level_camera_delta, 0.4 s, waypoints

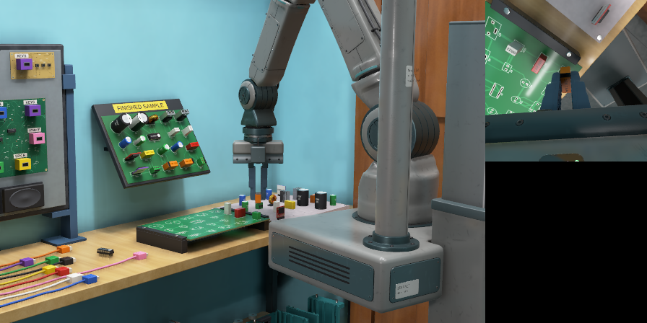R 36 334 1683, 1 100 -1, 100 -1 -2, 12. Base. Camera 407, 0 15 99, 100 0 0

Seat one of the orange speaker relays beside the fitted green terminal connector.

R469508463501569500488 B500500500
